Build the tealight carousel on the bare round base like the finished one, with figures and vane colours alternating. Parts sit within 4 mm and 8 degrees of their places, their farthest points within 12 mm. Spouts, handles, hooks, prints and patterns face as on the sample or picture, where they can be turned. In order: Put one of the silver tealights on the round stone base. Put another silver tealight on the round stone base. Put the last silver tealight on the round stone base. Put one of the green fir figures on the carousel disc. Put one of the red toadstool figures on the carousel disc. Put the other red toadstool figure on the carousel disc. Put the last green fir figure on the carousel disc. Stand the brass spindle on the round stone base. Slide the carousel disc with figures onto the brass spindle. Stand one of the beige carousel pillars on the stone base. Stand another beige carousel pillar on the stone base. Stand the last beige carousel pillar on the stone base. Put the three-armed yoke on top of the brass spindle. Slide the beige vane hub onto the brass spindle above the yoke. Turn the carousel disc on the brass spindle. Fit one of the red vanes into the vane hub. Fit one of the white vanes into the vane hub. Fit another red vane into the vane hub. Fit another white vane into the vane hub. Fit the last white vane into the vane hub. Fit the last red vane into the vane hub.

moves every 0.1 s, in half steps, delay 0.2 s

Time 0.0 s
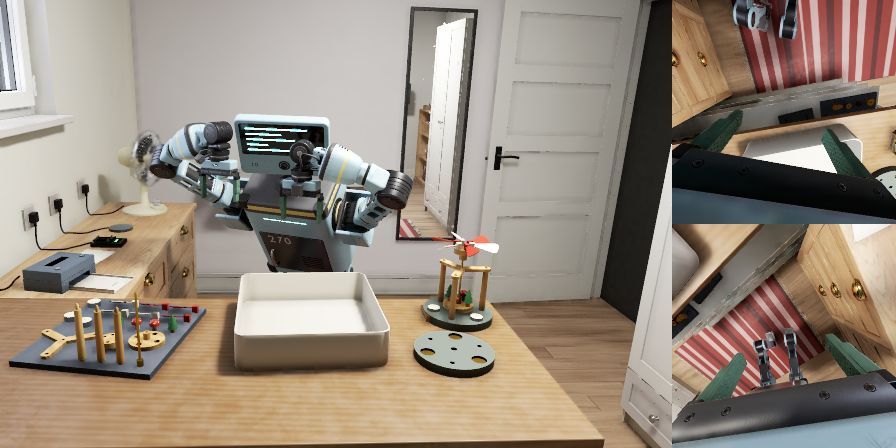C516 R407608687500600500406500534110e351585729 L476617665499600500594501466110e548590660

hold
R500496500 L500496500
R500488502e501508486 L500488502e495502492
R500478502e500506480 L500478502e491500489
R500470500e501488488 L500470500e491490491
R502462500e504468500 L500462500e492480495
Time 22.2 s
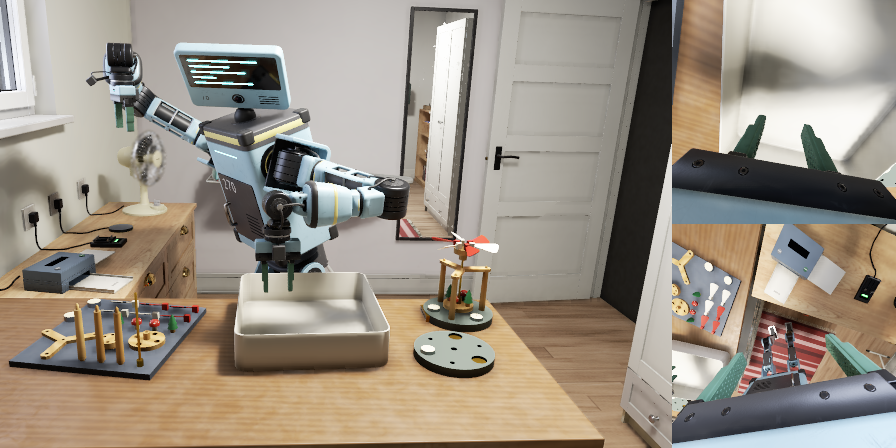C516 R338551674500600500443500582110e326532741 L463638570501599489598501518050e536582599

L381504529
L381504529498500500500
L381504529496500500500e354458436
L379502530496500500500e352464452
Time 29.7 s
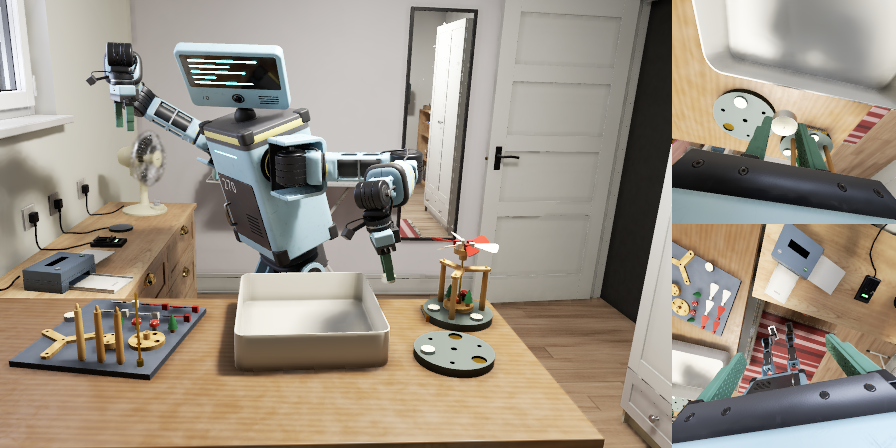C516 R338551674500600500443500582110e326532741 L540628572523597503488500599033e553568642

L619518487500474498500
L613538485498476498500
L597566487498480500500
L575590490500484500500
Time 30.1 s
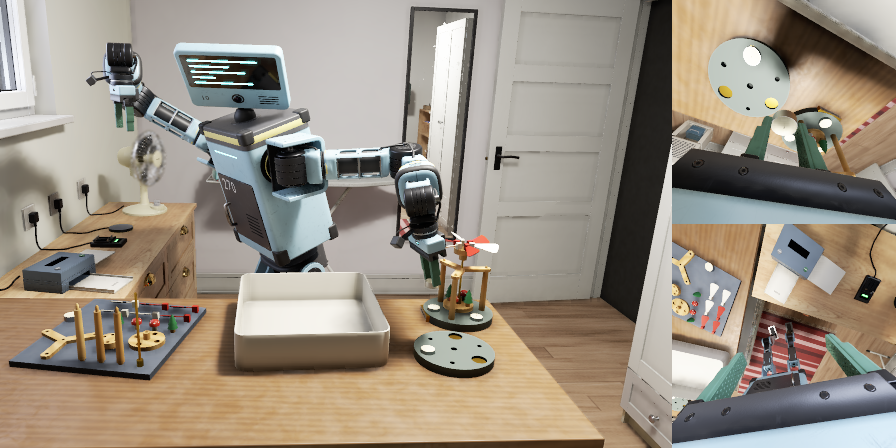C516 R337551675500600500443500582110e325532741 L567630569522597508467500595033e553564641

L542602493500492498500
L515602494500498498500
L500582496
L496556496
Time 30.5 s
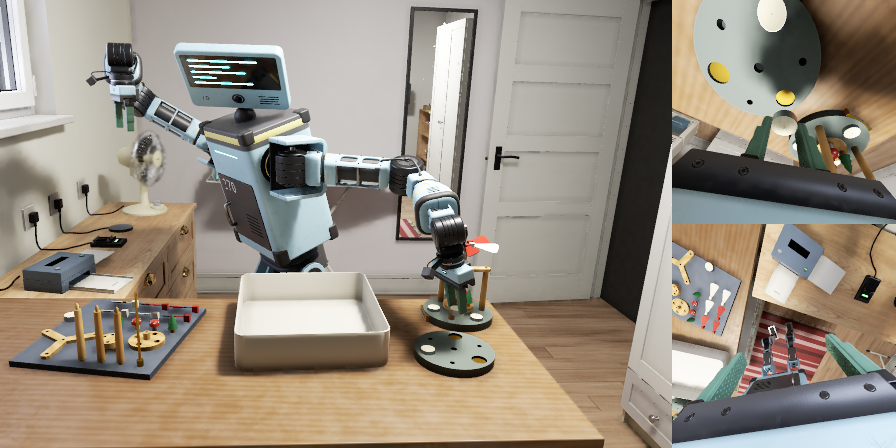C516 R338551674500600500443500582110e326532741 L582650568521597510458500591033e552573635

L498528498
hold
L498502500
hold
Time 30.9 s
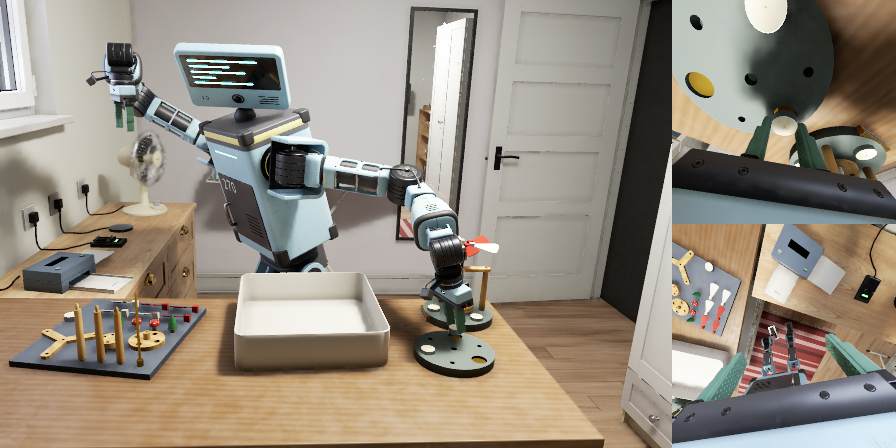C516 R338551674500600500443500582110e326532741 L581660567521597510458500591033e552580632

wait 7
L502502500
L502506502
L502508502498500500500
L502510502
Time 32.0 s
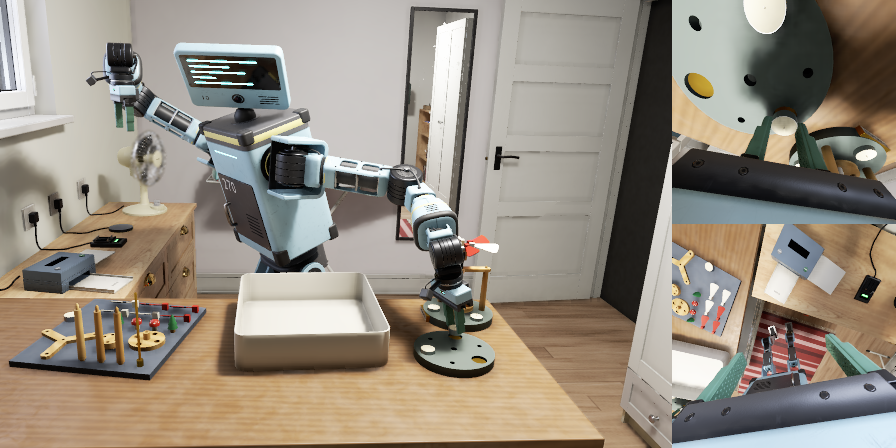C516 R338551674500600500443500582110e326532741 L581660567521597510458500591033e552580632

L502510502
L500510500
L500510500
L500510500
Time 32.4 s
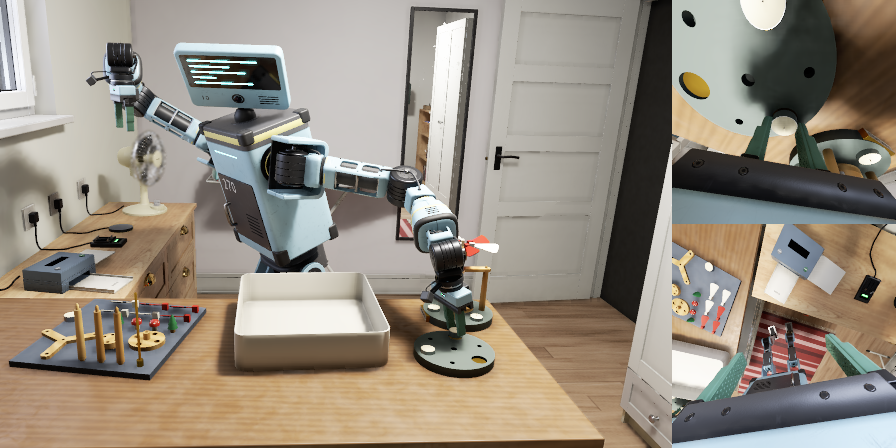C516 R338551674500600500443500582110e326532741 L582662568521597509458501591033e552581632

L500508500
hold
L500502500
hold
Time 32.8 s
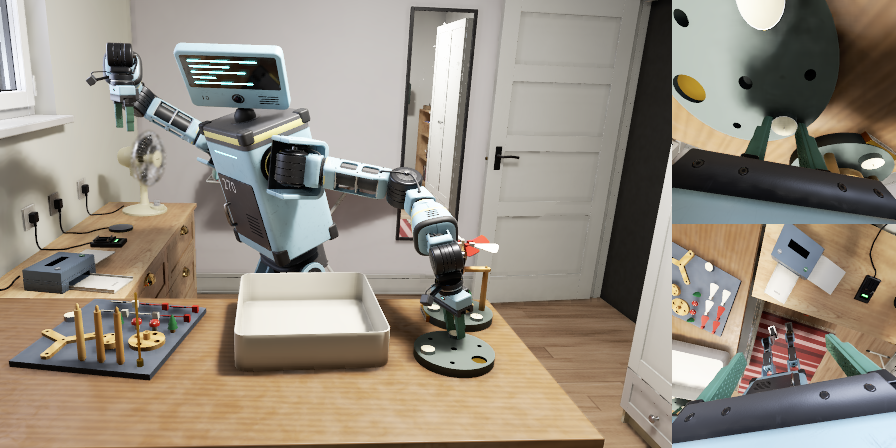C516 R338551674500600500443500582110e326532741 L582664568521597509458501591033e551582632

hold
L500502500500500500511
hold
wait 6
L500492500
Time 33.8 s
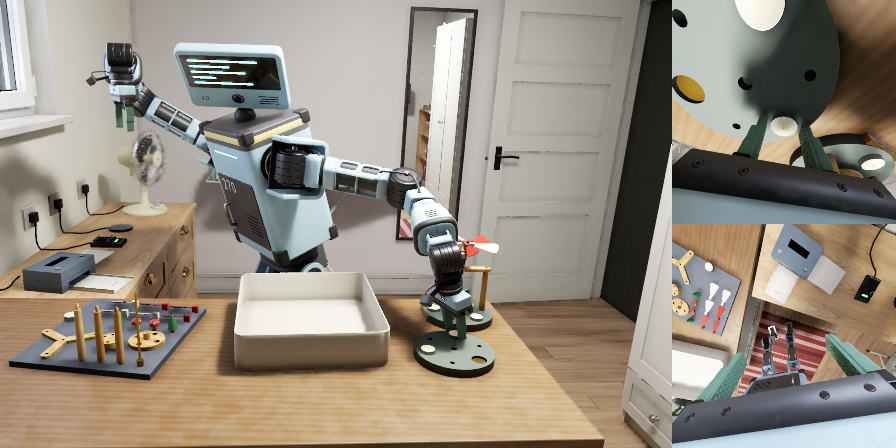C516 R338551674500600500443500582110e326532741 L582665568521597509458501591044e551582632

L500480500e503496506
L500460500
L500438500
L494414501
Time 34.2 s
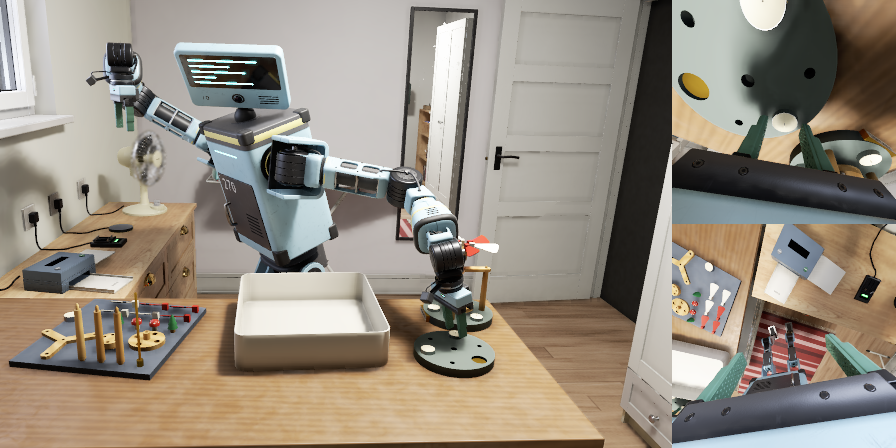C516 R338551674500600500443500582110e326532741 L582662568521597509458501591044e551581632

L480394502502502500500
L456396501502510500500
L422414503500516500500
L396442504500520500506e501470528
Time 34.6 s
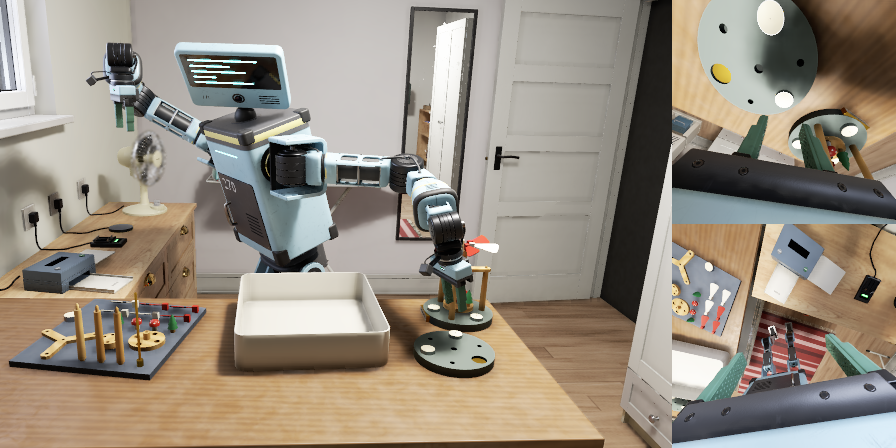C516 R338551674500600500443500582110e326532741 L579642568522597509460501592044e553572636

L382470505500524500500
L376492504500526500500
L372506506502528500500
L370510505502528500500e497502476
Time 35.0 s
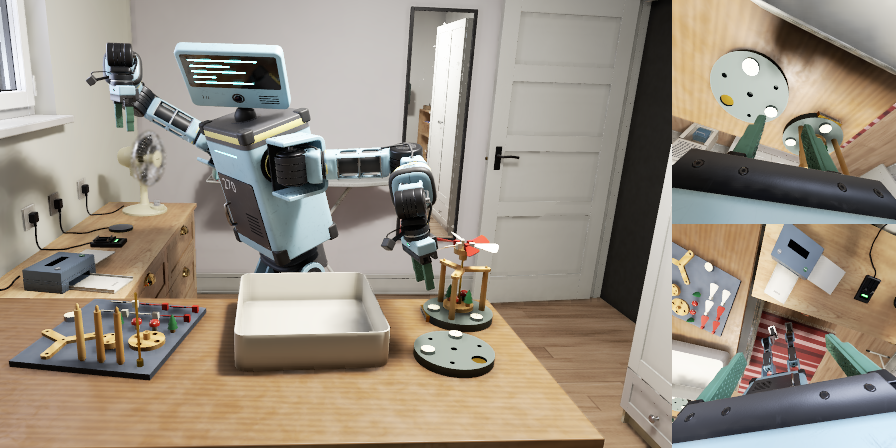C516 R337551675500600500443500582110e326532741 L556631569524597505475501597050e553564641

L370512504500526500500e496508466
L370512504500526502500e493508453
L372510506500526502500e489506441
L372510504500528500500e484508427
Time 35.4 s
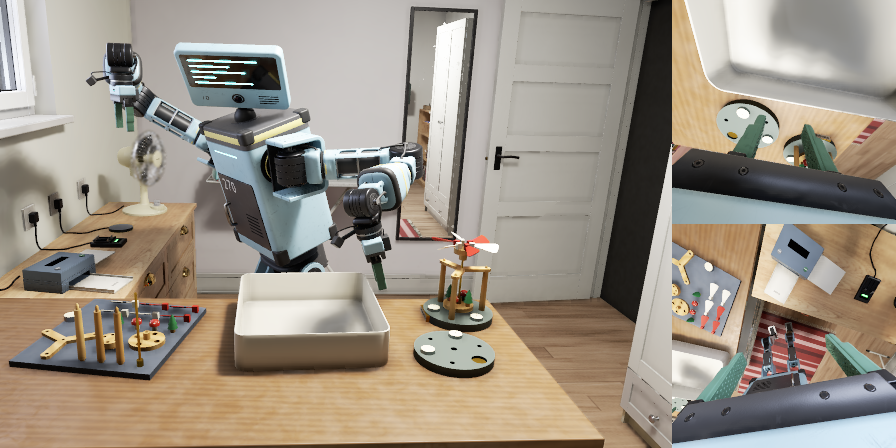C516 R338551674500600500443500582110e326532741 L528632570525597500496501600050e552563637

L372510504500528500500e476512414
L372510504500526500500e465516403
L372510504500526500500e454516394
L372510506500526500500e441518390
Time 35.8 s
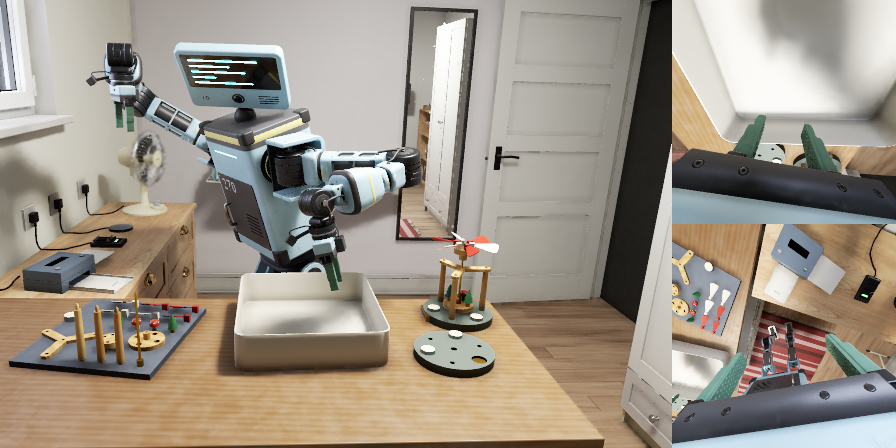C516 R338551674500600500443500582110e326532741 L500634571525597495516501599050e549565621

L372508504500526502500e427518389
L372510504500528502500e411522391
L372510506500528500500
L372510506500526500500
